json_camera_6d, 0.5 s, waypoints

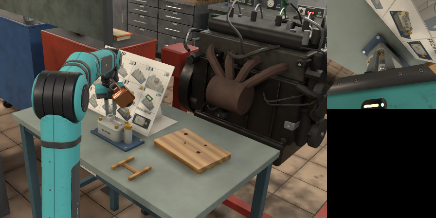R -214 13 1518, -4 91 42, 96 -8 26, 17. Camera 1583, 4 -91 -42
{"arm": {"position": [-0.214, 0.013, 1.518], "rotation": [-0.276, -0.415, 0.867, 0.961, -0.085, 0.265], "gripper": 0.017}}

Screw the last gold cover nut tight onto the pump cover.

{"arm": {"position": [-0.213, -0.050, 1.471], "rotation": [-0.390, -0.408, 0.826, 0.920, -0.136, 0.367], "gripper": 0.057}}
